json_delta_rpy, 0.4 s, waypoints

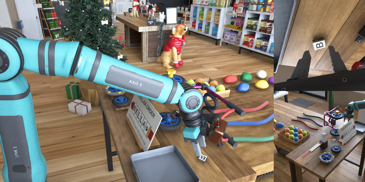R 685 3 59, 30 -7 -95, 64 76 15, 39. Camera 378 -570 598, 11 89 -44, 99 -13 -1

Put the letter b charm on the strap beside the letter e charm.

{"arm": {"position": {"x": 13.1, "y": -2.1, "z": -39.6}, "rotation": {"roll": 0.0, "pitch": -0.2, "yaw": -0.7}}}
